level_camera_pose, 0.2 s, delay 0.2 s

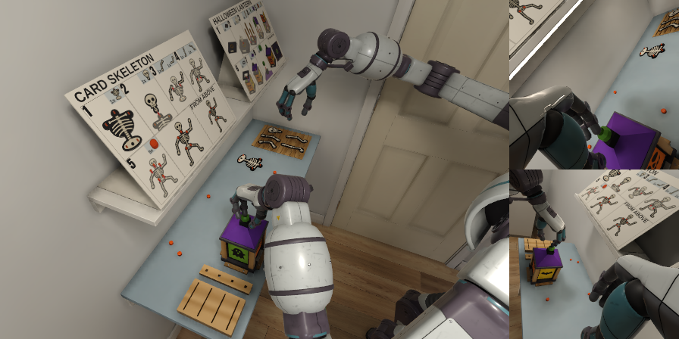R 169 536 870, 1 100 -1, -92 0 -39, 45, tips 21 25 153, 30 90 155, 6 91 154. L 0 707 527, -16 98 -8, 64 4 -76, 31, tips 21 -32 153, 33 -83 153, 9 -84 155. Base. Camera 958, 2 69 73, 100 -3 0
R542634467501600499408500461045t500500500i500500500m500500500 L500677382484598492564504424031t500500500i500500500m500500500 B500500500

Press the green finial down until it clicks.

R542634468501600499408500461045 L500676381486598489564501423045t500507500i502488503m500493500
